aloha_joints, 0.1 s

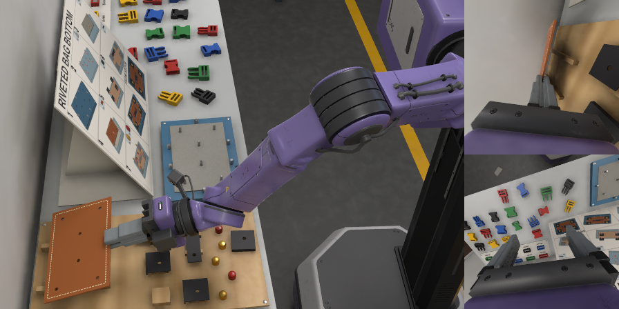R joints 141 12 12 71 7 -86 32, 598 -266 1103, 0 0 -100, 0 100 0, 94. L joints 115 29 12 95 -26 59 54, 687 335 929, 96 9 -27, -27 -2 -96, 2. Torso joints 770. Base. Camera 510 1043 1848, -3 -70 -71, -100 4 1
[2.007, 0.499, 0.218, 1.652, -0.455, 1.028, 0.935, 0.03, 2.458, 0.208, 0.209, 1.241, 0.128, -1.496, 0.566, 1.00, 0.770, 0.000, 0.000, 0.000]

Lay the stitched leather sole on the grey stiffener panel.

[2.092, 0.524, 0.142, 1.904, -0.575, 1.291, 0.862, 0.00, 2.458, 0.208, 0.209, 1.240, 0.128, -1.495, 0.566, 1.00, 0.770, 0.000, 0.000, 0.000]
